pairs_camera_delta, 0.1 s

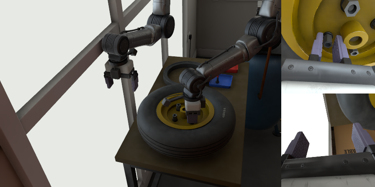R -70 -33 1053, 10 80 59, 94 12 -32, 94. L 202 93 1073, 10 80 59, 6 -59 80, 24. Camera 837, -10 -80 -59

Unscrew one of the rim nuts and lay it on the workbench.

R: position x=+0 y=+0 z=+0 | L: position x=+2 y=+1 z=-2 rotation rx=+3.1 ry=+25.3 rz=+18.5
